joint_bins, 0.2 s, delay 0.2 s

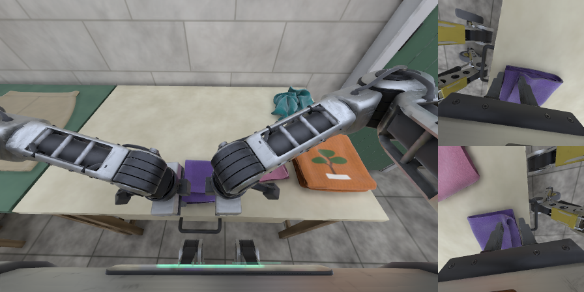R joints 83 16 -103 133 65 -83 27, 254 -7 844, 15 9 -98, -99 -2 -16, 34. L joints 78 41 -107 143 54 -80 18, 259 104 819, 16 -10 -98, 99 4 15, 32. Torso joints 371. Base. Head 0 52. Camera 115 0 1237, 62 0 -79, 0 -100 0

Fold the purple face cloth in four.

134 137 139 126 149 124 126 78 131 122 131 117 142 126 120 68 128 128 128 128 128 128
